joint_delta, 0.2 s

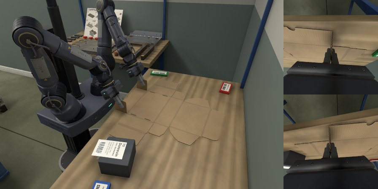R joints -40 16 7 133 -65 42 96, 351 -46 886, 52 0 -85, 0 100 0, 2. L joints -9 -5 7 142 -60 29 61, 351 189 887, 52 0 -86, 0 100 0, 2. Torso joints 408. Base. Camera 805 -650 1471, -40 72 -57, 88 47 -3

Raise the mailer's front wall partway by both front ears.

R562508517432656524311498 L492534485425664576336498 B500500500
